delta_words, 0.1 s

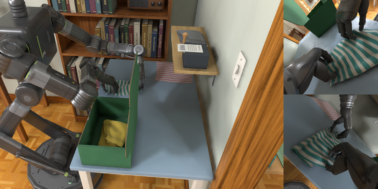R -183 848 1103, 1 100 0, 99 -1 17, 30, tips 15 26 124, 21 70 125, 4 71 125, -12 68 122, -28 70 109. L -24 847 1151, 1 100 -1, 9 1 100, 41, tips 15 -18 124, 21 -74 125, 4 -74 125, -13 -68 122, -28 -71 110. Base. Camera 1623, 1 62 78, 100 -1 0

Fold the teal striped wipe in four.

R right 1 down 2 away 1 tipaway 0 close 8t500505499i500497500m500498499r500497500l500497500 L down 2 tipaway 0 close 1t500500500i500500500m500500500r500499500l500500500
